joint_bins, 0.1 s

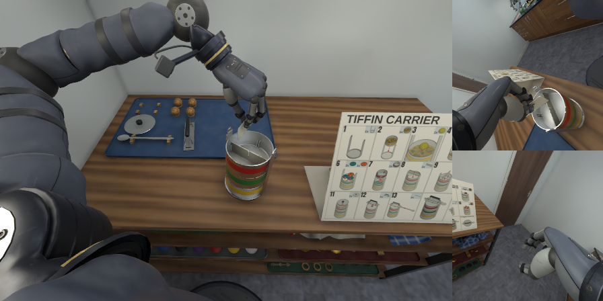R joints -43 48 113 129 86 -101 21, 208 -550 323, 35 -1 -94, 80 -52 30, 26, tips 15 26 124, 24 67 125, 6 67 125, -10 40 66, -21 39 59. L joints 102 65 -84 115 122 -66 -45, 440 170 257, 17 -8 -98, 3 100 -8, 0, tips 15 -41 124, 24 -52 126, 6 -52 125, -10 -42 56, -22 -42 51. Torso joints 624. Head 30 49. Camera 118 39 542, 57 33 -75, 50 -87 0

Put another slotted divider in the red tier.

128 128 128 128 128 128 128 69 128 128 128 128 128 128 128 128 128 128 128 128 128 128 128 124 128 126 131 125 131 126 0 128 128 128 128 128 128 128 128 128 128 128 128 128 128 128 128 128 128
